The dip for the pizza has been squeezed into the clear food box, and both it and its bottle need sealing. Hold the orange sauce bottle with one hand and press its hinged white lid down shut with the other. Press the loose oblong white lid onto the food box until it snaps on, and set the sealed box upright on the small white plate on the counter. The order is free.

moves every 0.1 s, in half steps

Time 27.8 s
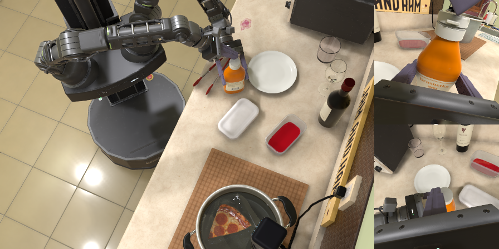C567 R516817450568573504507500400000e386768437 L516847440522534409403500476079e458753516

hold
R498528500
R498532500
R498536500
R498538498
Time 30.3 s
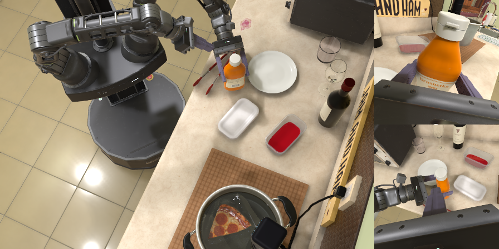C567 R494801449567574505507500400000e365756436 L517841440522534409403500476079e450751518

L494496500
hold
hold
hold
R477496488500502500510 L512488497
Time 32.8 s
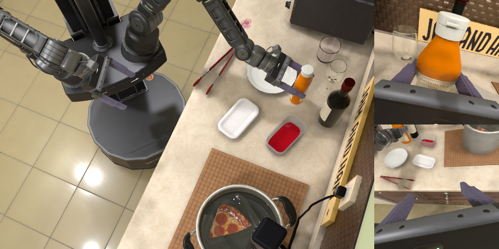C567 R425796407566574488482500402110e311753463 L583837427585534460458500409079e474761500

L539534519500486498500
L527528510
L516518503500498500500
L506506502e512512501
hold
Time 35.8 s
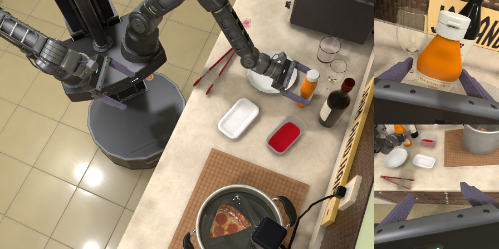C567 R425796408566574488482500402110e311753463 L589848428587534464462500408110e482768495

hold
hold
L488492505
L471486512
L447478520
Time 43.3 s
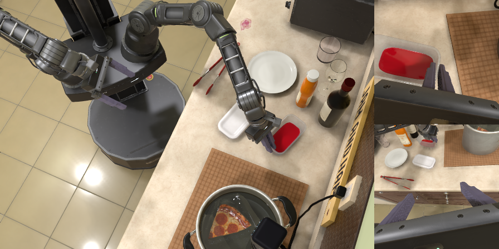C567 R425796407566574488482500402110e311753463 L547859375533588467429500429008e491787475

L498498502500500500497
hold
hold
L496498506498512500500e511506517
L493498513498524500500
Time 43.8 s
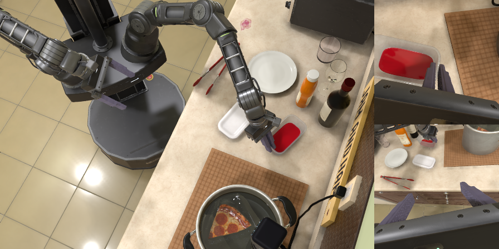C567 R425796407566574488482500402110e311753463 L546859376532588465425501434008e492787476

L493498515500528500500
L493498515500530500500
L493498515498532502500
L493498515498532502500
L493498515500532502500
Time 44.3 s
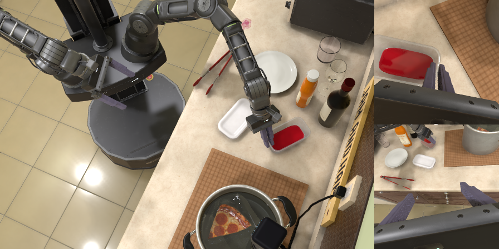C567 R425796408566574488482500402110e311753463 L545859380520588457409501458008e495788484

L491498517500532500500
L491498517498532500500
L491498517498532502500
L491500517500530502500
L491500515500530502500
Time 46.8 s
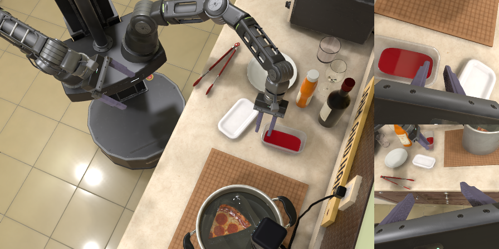C567 R425796407566574488482500402110e311753463 L540859392483588456407500536035e502801491

L498484502
L498462504
L493446515502504500514e488470499
L480438531504512498500e483452509
L463454551506522496540e478440526
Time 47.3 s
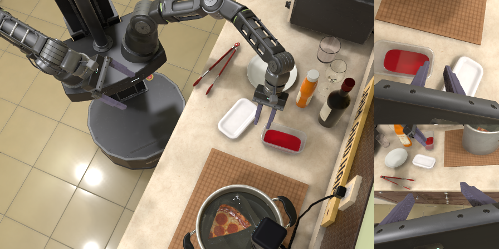C567 R425796407566574488482500402110e311753463 L537848397482589459409501542036e500794492

L449488566506530496540e479444542
L443510570508534495540e483460549
L445516568508534495540
L452514556508528495540
L463510541506520498540
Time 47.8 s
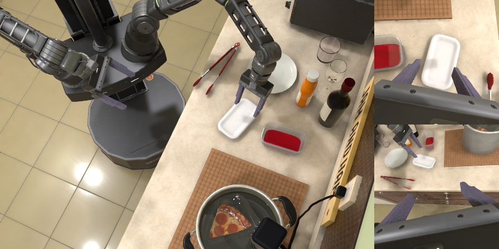C567 R425796408566574488482500402110e311753463 L524850413476593471424502565081e495782504

L478504524504512500534
L491500511
L496498502500502500500
hold
hold
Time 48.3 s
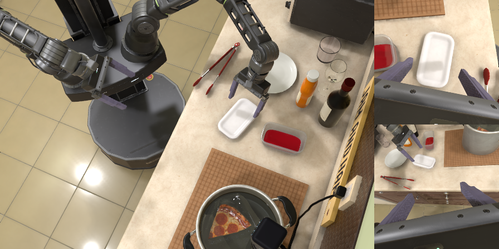C567 R425796407566574488482500402110e311753463 L522851415475593472427501568110e494781506

L492518495
L487538489
L485544487502498500500
L485542487
L487538489
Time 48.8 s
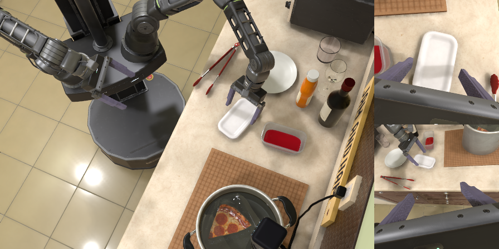C567 R425796407566574488482500402110e311753463 L519861412475593473427500568110e496784504

L487536491
L489530491
L491526493
L494514496
hold
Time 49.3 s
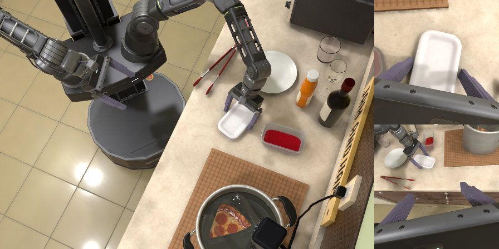C567 R425796407566574488482500402110e311753463 L517868410475593473427500568110e497787502

hold
L498498500500500498460
L498498500500500500460
L498498502500500500460
L498498502
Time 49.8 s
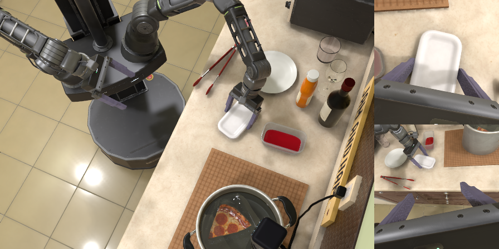C567 R425796407566574488482500402110e311753463 L517868410476593473427500568098e497786502

L498496500498500500460
L498496500498500500490
L498498502500500500490
L496498502500500500490
hold
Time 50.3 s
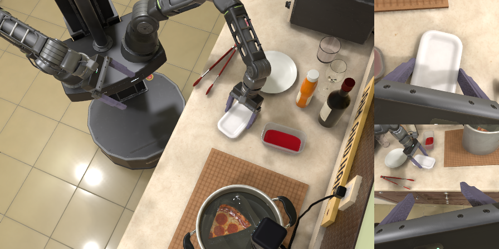C567 R425796407566574488482500402110e311753463 L517868410475593473427500568097e497786503

L498498500
L498498500
hold
hold
L498476500
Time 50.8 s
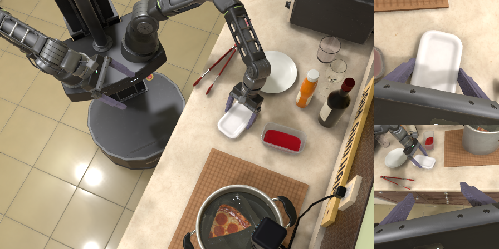C567 R425796407566574488482500402110e311753463 L517868410475593473426500568097e497786503

L498452500
L500428502500496498500e486478503
L504416500500492500500
L512426497500482500500
L522446492500472500500
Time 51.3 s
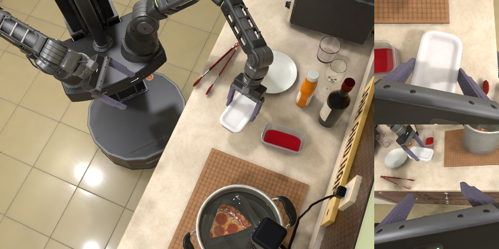C567 R425796407566574488482500402110e311753463 L520849409479593470420501560097e493780503

L528468492498466500500
L528484492498464500500
L528490494498464500500
L528490492498466498500
L528490492500466498500
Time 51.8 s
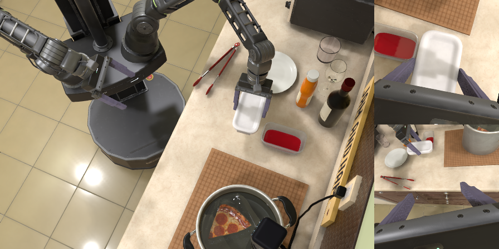C567 R425796408566574488482500402110e311753463 L528846407490593464404501530097e490776503

L526490492500464500500
L528490492498464500500
L528490494498466498500
L526490492498466498500
L526492492498466498500
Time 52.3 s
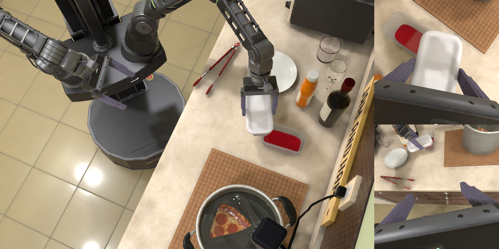C567 R425796408566574488482500402110e311753463 L535844405502592461400501499097e488773501

L525492490500466500500
L525494490500464500500
L525496490498464498500
L525494490498466498500
L523496488498466500500
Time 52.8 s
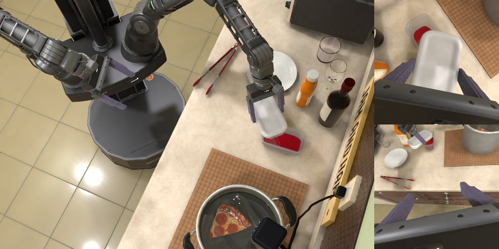C567 R425796407566574488482500402110e311753463 L543843402515592463406501466097e487773497

L523498486500466500500e505508480
L523498486500466498500e504508478
L521500486498464498500
L521500486498464498500
L521500486498466500500
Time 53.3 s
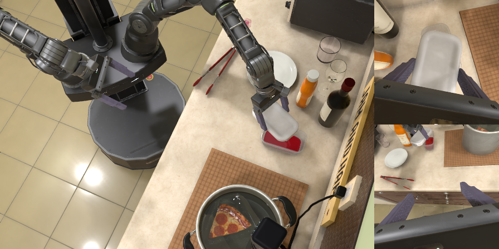C567 R425796407566574488482500402110e311753463 L551843397527592470425501434097e487775490

L521502484498466500500
L521502484500464498500
L521500486500464498500
L521500486498466498500
L519502487498468498500
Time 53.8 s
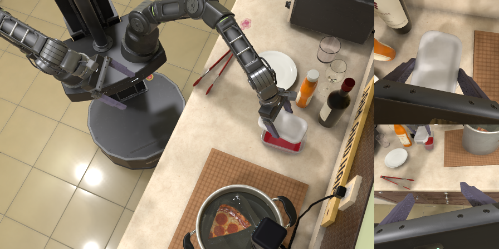C567 R425796407566574488482500402110e311753463 L557844393536591480451500413097e488779479

L517500489500472500500
L511498491500478500500
L508500495498486498500
L502498498500494498500
L498496500500498500500
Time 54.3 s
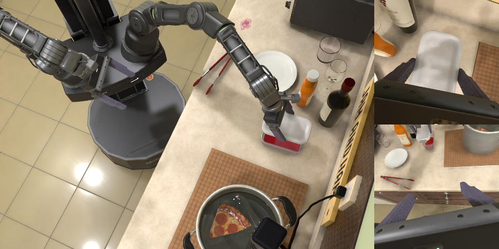C567 R425796408566574488482500402110e311753463 L560845391539591486465500406097e487784471

hold
hold
L496506494494500498500
L491512485490500497500
L489516483488502497500
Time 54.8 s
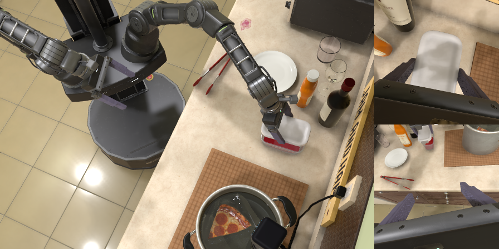C567 R425796407566574488482500402110e311753463 L559847388540590481465496407097e487783473

L487520483488502499500
L491520487
L496518494496500500500
L498516498
L498512502
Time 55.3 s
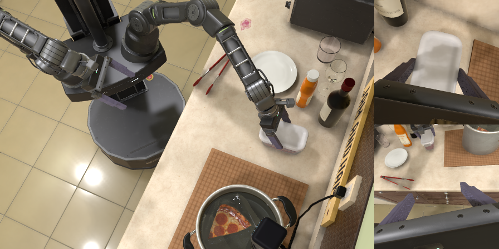C567 R425796407566574488482500402110e311753463 L558852386540589476464491407097e488782475

L500506500
L502502496
L502500494504500500500
L500500496506500500500
L500502496508500499500
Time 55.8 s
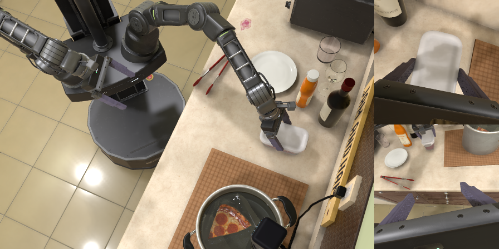C567 R425796407566574488482500402110e311753463 L558854385539590479464494407097e488785472

L500504496510500501500
L498504498508500501500
L496504500506500502500
L496502504
L498502504502500500500
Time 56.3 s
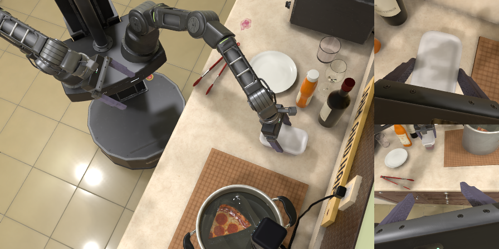C567 R425796407566574488482500402110e311753463 L558856384538591485464499407097e488789466

L498500504
hold
hold
L498504502
L498510502
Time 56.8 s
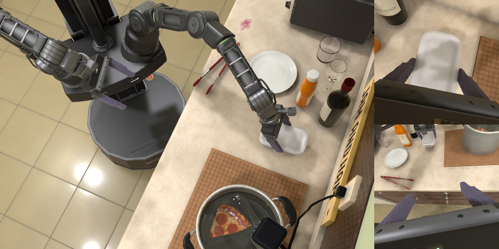C567 R425796407566574488482500402110e310753463 L558857385538591485464500407097e488789466

L498514502
L498516502
hold
hold
L498522502
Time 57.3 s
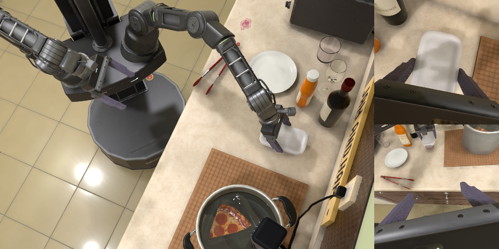C567 R425796408566574488482500402110e311753463 L558857385539591485464500407097e488789466

L498530502e508512503
L498536502e510514503
L498540502
L498546502
L498550502
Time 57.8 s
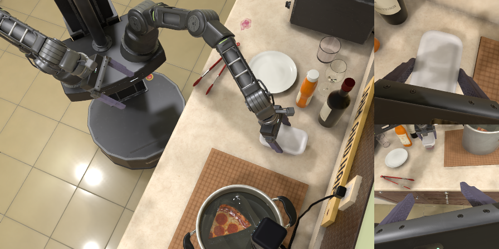C567 R424796408566574488482500402110e311753463 L558858385541590484465500406098e488789467

L498546502
hold
hold
L498522502
L498504502
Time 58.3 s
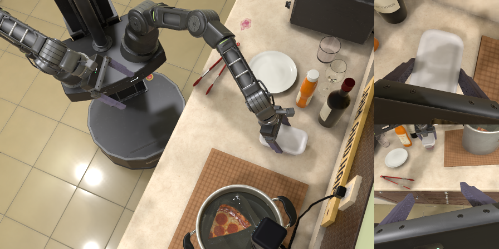C567 R425796408566574488482500402110e311753463 L558859385540590484465499406097e489789467

L496484502
L494464502
L494454502
L496462504
L498476502
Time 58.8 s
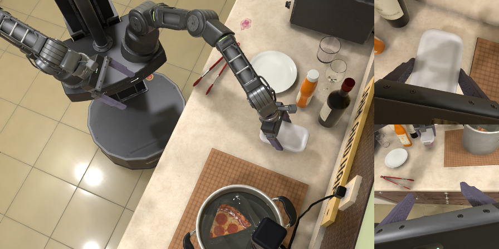C567 R425796408566574488482500402110e311753463 L558851385538591485464500407097e487788467

hold
hold
hold
L487492519
L477486538
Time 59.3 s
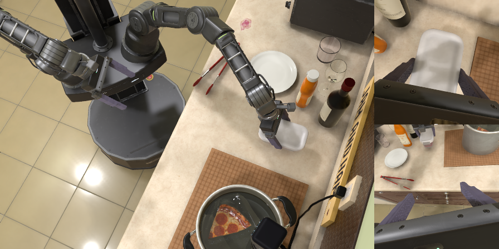C567 R425796407566574488482500402110e310753463 L556850387538591485464500407097e487786469

L464480561
L455478573500500500500
L452476584
L452476588e463440579
L460478591502498500500e457446575
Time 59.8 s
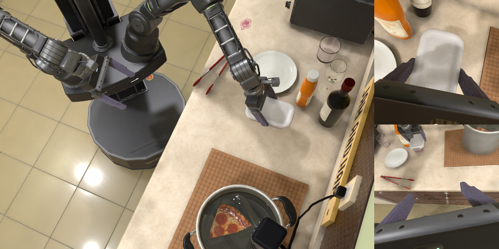C567 R425796408566574488482500402110e311753463 L546846406539591485464500407097e480767490

L469482594e449450568
L481486598500500500500e444456562
L493490601
L505492602
L515496601502500500500
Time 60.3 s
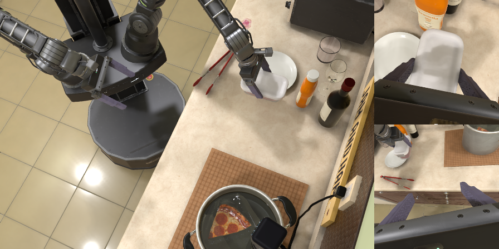C567 R425796407566574488482500402110e311753463 L542843433540591485464500407097e465756506

L523500599502500498500
L527502594
L530510584
L535518570502498500500
L533520548
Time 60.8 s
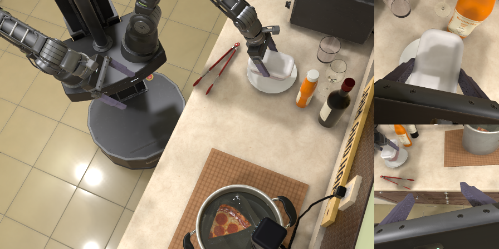C567 R425796408566574488482500402110e311753463 L552846458540590486465501406097e458753511

L524516526
L511508511
hold
hold
L498496500
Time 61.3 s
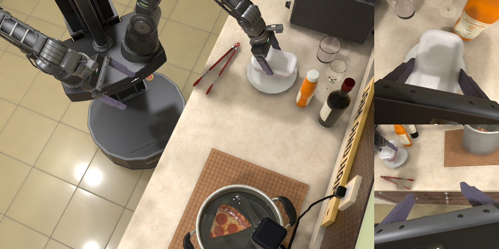C567 R425796408566574488482500402110e311753463 L554848460540590486465501406097e460754511

L498498500
L498510500
L498522500498500500500
L498524498
L498518498
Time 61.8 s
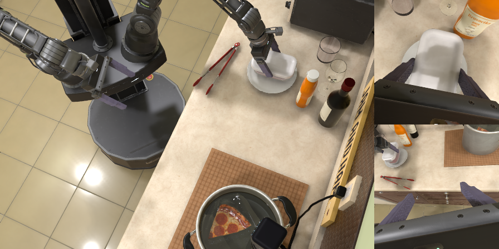C567 R425796408566574488482500402110e311753463 L555853460540590485465500406097e462755511

L498512500
L498510500
L498510500
L498508500
L498504500
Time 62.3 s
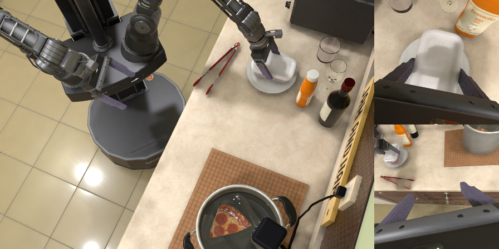C567 R425796408566574488482500402110e311753463 L555856460541590485465500406097e464755510

L496500502
hold
hold
L498502500
L498504500
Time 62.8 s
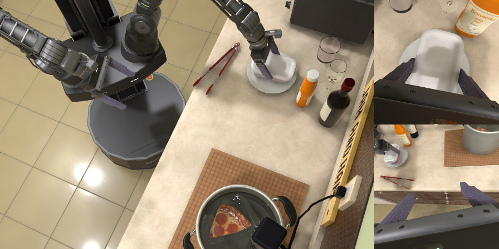C567 R425796408566574488482500402110e311753463 L555856460541590485465500406097e464755510

hold
hold
L498498500500500500500
hold
hold
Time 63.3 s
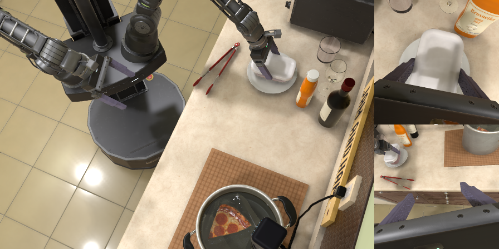C567 R425796408566574488482500402110e311753463 L555857460542590485465500406097e463755510

hold
L500498500500500500513
hold
hold
hold
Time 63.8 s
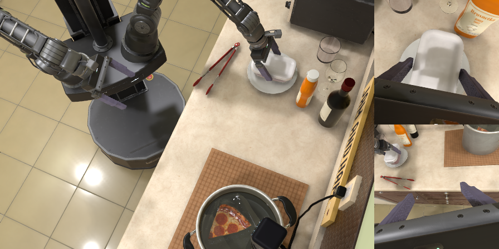C567 R425796408566574488482500402110e311753463 L555857460542590485465500406110e464755510

hold
L490488503502500502500
L482476507
L473458510
L463444513
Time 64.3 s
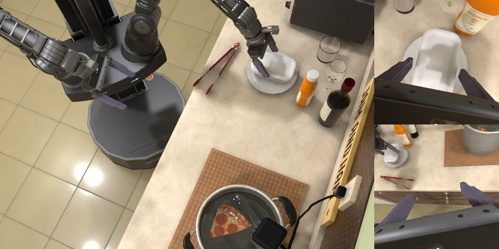C567 R425796408566574488482500402110e311753463 L551850462541590485465501406110e459753511

L451440517
L441444522
L441452522
L445460520
L457472515
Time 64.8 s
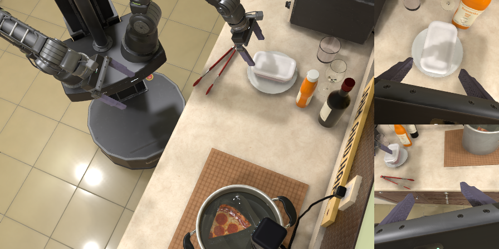C567 R425796408566574488482500402110e311753463 L537838467541590485465501406110e440749516

L471480510
L484488505
hold
hold
hold
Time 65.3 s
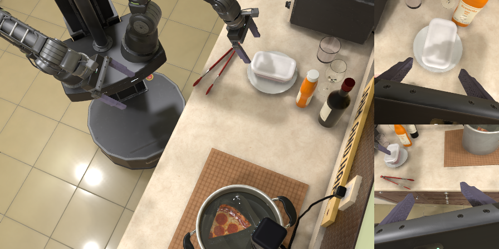C567 R425796408566574488482500402110e311753463 L533835468541590486465501406110e435749518

hold
L500500500
hold
hold
hold
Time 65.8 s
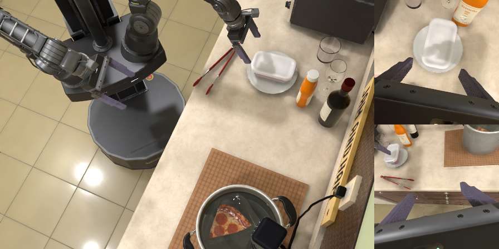C567 R425796408566574488482500402110e311753463 L533835468541590486465501406110e436749518

hold
hold
hold
hold
hold
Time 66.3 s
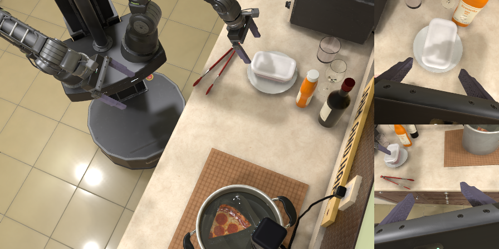C567 R425796408566574488482500402110e311753463 L533835468541590486465501406110e436749518

hold
hold
hold
hold
hold
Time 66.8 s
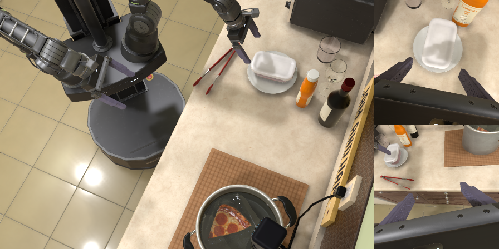C567 R425796408566574488482500402110e311753463 L533835468541590486465501406110e436749518

hold
hold
hold
hold
hold
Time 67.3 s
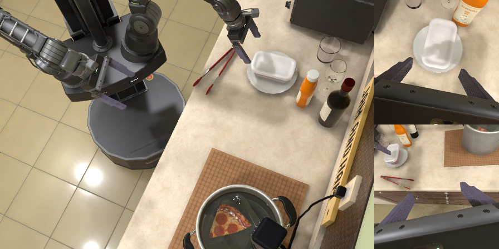C567 R425796408566574488482500402110e311753463 L533835468541590486465501406110e436749518

done
